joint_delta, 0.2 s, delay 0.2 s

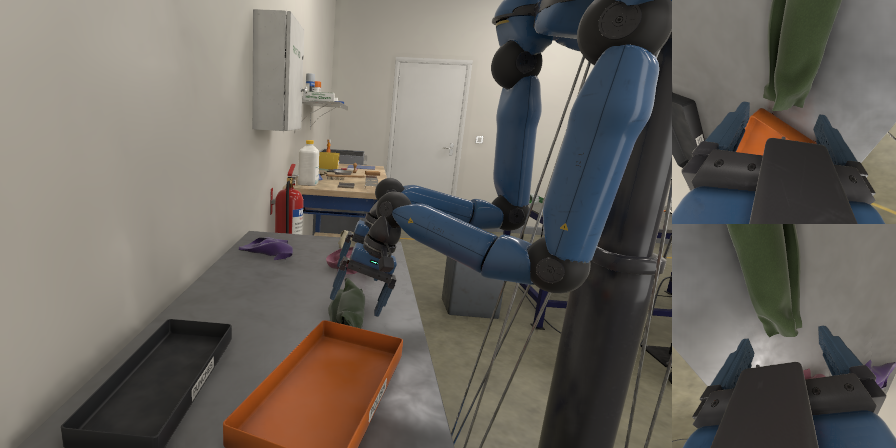R joints -4 -12 115 -1 -86 -84, 421 -195 74, 29 0 -96, 96 -3 29, 94. L joints -35 -2 105 -10 -89 -57, 426 17 74, 30 0 -96, -96 2 -30, 94. Torso joints 800. Base. Camera 442 892 469, 4 -97 -24, -100 -6 5

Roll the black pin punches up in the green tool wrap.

R497493506495509502500 L497491508498510504500 B500500500
